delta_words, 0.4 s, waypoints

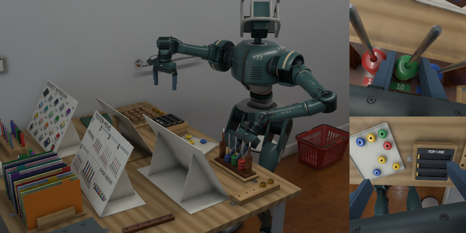R -51 688 2059, 1 100 0, -76 0 65, 110. L 266 925 1763, -59 70 -39, -56 -1 83, 35. Base. Camera 994, 0 38 92, 100 1 0

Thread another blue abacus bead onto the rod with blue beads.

R right 0 tipaway 0 L right 8 up 4 away 6 tipaway 0 B500500500
